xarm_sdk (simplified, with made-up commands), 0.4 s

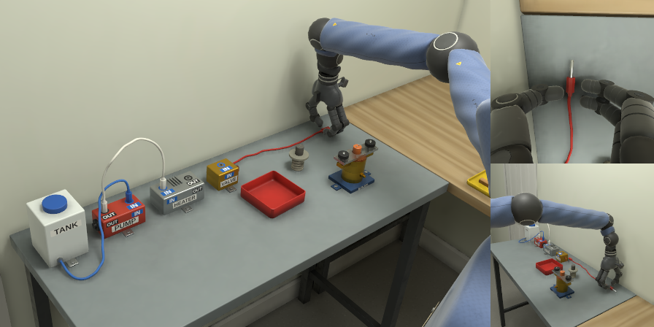R 919 -718 17, -1 -11 -99, -99 15 -1, 26, tips 0 -25 158, 15 24 160, -15 24 160. Base. Camera -104 751 1072, 56 -61 -56, -70 -71 6
arm.set_servo_cartesian([918.9, -717.8, 17.0, -179.5, -6.2, -98.7])
arm.set_gripper_position(146)
arm.move_thumb(0.0, -24.9, 158.4)
arm.move_index(15.2, 23.5, 160.2)
arm.move_middle(-15.2, 23.9, 160.2)
base.move(0.0, 0.0, 0.0)

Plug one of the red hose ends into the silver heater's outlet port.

arm.set_servo_cartesian([919.0, -717.6, 7.5, -179.5, -6.1, -98.8])
arm.set_gripper_position(144)
arm.move_index(15.2, 23.3, 160.0)
arm.move_middle(-15.2, 23.7, 160.1)
